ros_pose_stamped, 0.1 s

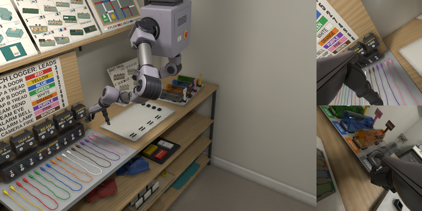R 288 -320 24, 15 4 -99, -94 -29 -15, 0, tips 26 83 88, 31 146 92, 5 41 64, -11 38 59, -27 37 55. L 246 377 204, 0 0 -100, -100 0 0, 96, tips 15 12 123, 26 -105 124, 5 -106 125, -16 -106 122, -40 -102 103. Base. Camera -674 1461 1060, 40 -78 -49, -90 -44 -2
right_pose: {position: {x: 0.2878, y: -0.3203, z: 0.0238}, orientation: {x: -0.803, y: 0.591, z: -0.049, w: 0.060}}
right_gripper: {position: 0.0000}
right_thumb: {thumb_x: 0.0263, thumb_y: 0.0829, thumb_z: 0.0882}
right_index: {index_x: 0.0307, index_y: 0.1460, index_z: 0.0921}
right_middle: {middle_x: 0.0050, middle_y: 0.0412, middle_z: 0.0642}
right_ring: {ring_x: -0.0112, ring_y: 0.0377, ring_z: 0.0587}
right_little: {little_x: -0.0269, little_y: 0.0366, little_z: 0.0545}
left_pose: {position: {x: 0.2460, y: 0.3768, z: 0.2042}, orientation: {x: -0.707, y: 0.707, z: 0.000, w: 0.000}}
left_gripper: {position: 0.0960}
left_thumb: {thumb_x: 0.0150, thumb_y: 0.0120, thumb_z: 0.1231}
left_index: {index_x: 0.0259, index_y: -0.1054, index_z: 0.1244}
left_middle: {middle_x: 0.0050, middle_y: -0.1062, middle_z: 0.1253}
left_ring: {ring_x: -0.0161, ring_y: -0.1063, ring_z: 0.1217}
left_little: {little_x: -0.0397, little_y: -0.1020, little_z: 0.1032}
base: {forward: 0.0000, left: 0.0000, turn_left: 0.000}

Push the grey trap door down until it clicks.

right_pose: {position: {x: 0.2842, y: -0.3200, z: 0.0205}, orientation: {x: -0.802, y: 0.593, z: -0.048, w: 0.061}}
right_thumb: {thumb_x: 0.0260, thumb_y: 0.0834, thumb_z: 0.0877}
right_index: {index_x: 0.0302, index_y: 0.1434, index_z: 0.0968}
right_middle: {middle_x: 0.0050, middle_y: 0.0403, middle_z: 0.0650}
right_ring: {ring_x: -0.0113, ring_y: 0.0378, ring_z: 0.0590}
right_little: {little_x: -0.0270, little_y: 0.0366, little_z: 0.0545}
left_pose: {position: {x: 0.2456, y: 0.3768, z: 0.2041}, orientation: {x: -0.707, y: 0.707, z: 0.000, w: 0.000}}
base: {forward: -0.0001, left: 0.0001, turn_left: 0.000}
